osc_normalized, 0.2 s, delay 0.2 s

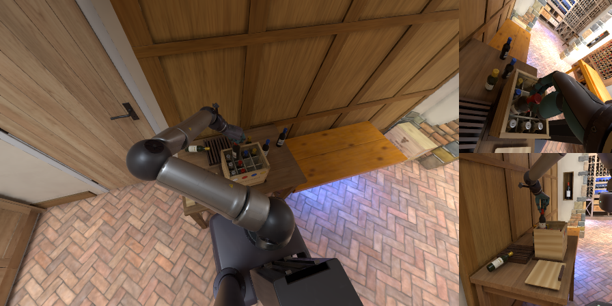R 502 -32 324, 1 -8 -100, -26 -96 7, 14, tips 15 33 123, 24 61 125, 5 64 125, -10 43 56, -22 41 51. Base. Camera 11 137 990, 53 -15 -84, -26 -97 0

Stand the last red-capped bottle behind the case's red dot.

[-0.010, -0.038, -0.193, 0.067, 0.013, 0.001, 0.99, 0.000, 0.000, 0.000, 0.000, 0.000, 0.000, 0.000, 0.000, 0.000, 0.000, 0.000, 0.000, 0.000, 0.000, 0.000, 0.000, 0.000, 0.000]
